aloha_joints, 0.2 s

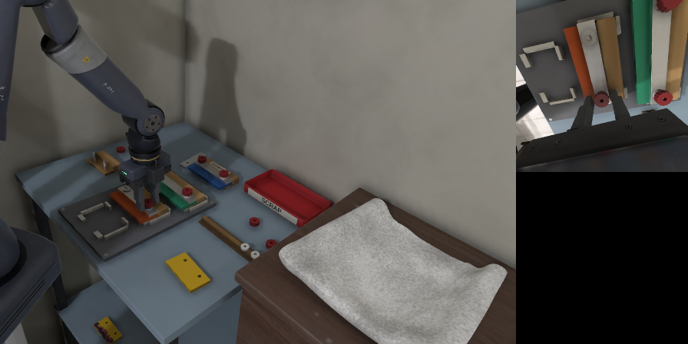R joints 37 32 110 0 39 -99, 341 -213 57, 0 0 -100, 88 -47 0, 33. Torso joints 531. Camera -380 -543 652, 84 9 -53, 17 -98 10
[0.647, 0.553, 1.912, -0.001, 0.678, -1.726, 0.30, 0.531]

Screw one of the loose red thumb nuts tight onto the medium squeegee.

[0.648, 0.552, 1.911, -0.003, 0.680, -1.824, 0.02, 0.531]
